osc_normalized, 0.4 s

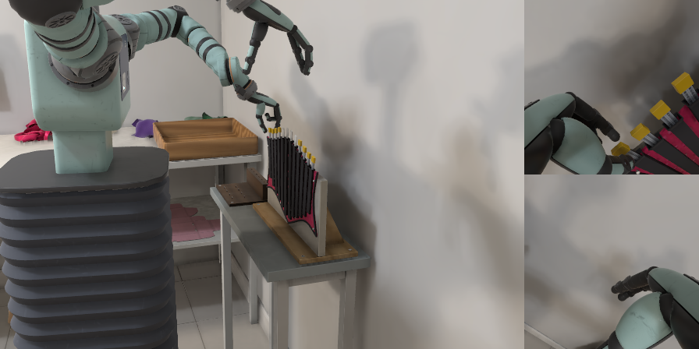R 359 -335 483, 0 0 -100, 100 0 0, 81, tips 13 -10 103, 18 89 104, 3 90 105. L 449 280 245, 10 -9 -99, -98 -20 -8, 11, tips 13 -22 104, 13 -55 105, 5 -37 60. Base. Camera 201 -1249 581, 14 95 -29, 99 -15 0

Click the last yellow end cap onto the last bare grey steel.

[0.000, 0.000, 0.000, 0.000, 0.000, 0.000, -1.00, 0.000, 0.000, 0.000, 0.000, 0.000, 0.000, 0.000, 0.000, 0.000, -0.009, 0.027, 0.241, 0.000, 0.000, 0.000, -0.06, -0.002, 0.136, 0.000, 0.000, -0.138, 0.001, 0.002, 0.000, 0.014, 0.000, 0.000, 0.000]
